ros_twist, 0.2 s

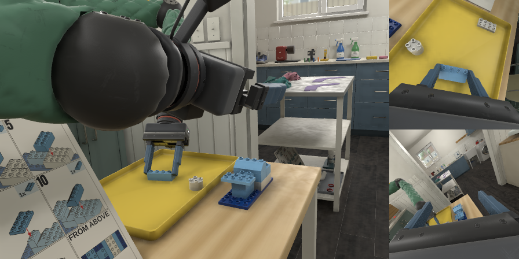R 826 -321 276, 40 91 -12, 85 -41 -33, 110. L 618 -17 27, -6 -64 -77, -100 10 0, 62. Base. Camera 851 -747 314, -19 95 -24, 98 17 -7

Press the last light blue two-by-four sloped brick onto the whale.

right_twist: {linear: {x: 0.000, y: 0.000, z: 0.000}, angular: {x: 0.00, y: 0.00, z: 0.00}}
right_gripper: {position: 0.110}
left_twist: {linear: {x: 0.010, y: 0.000, z: 0.088}, angular: {x: 0.00, y: 0.01, z: -0.02}}
left_gripper: {position: 0.053}
cmd_vel: {linear: {x: 0.000, y: 0.000}, angular: {z: 0.00}}
